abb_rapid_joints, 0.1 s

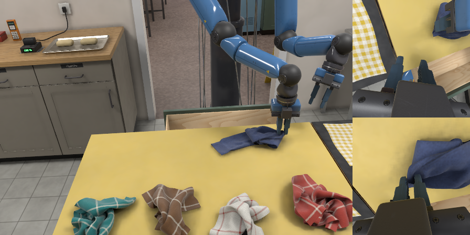R joints -38 38 46 0 -83 46, 525 130 845, 0 0 -100, -14 -99 0, 14. L joints 20 2 109 25 -103 -38, 469 263 920, 24 -35 -91, -45 -87 21, 30. Torso joints 741. Base. Camera 1492 -210 1547, -84 -4 -54, -1 100 -7
T_ROB_R: MoveAbsJ [-37.8,37.8,45.6,0.2,-83.3,45.8], vmax, fine, tool0;
T_ROB_R: g_MoveTo 14.3;
T_ROB_L: MoveAbsJ [20.4,1.7,109.2,24.9,-102.9,-37.8], vmax, fine, tool0;
T_ROB_L: g_MoveTo 30.4;
Set_torso [741.3];
Set_base [0.0,0.0,0.0];

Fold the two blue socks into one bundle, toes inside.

T_ROB_R: MoveAbsJ [-38.0,38.0,46.0,0.2,-83.8,46.0], vmax, fine, tool0;
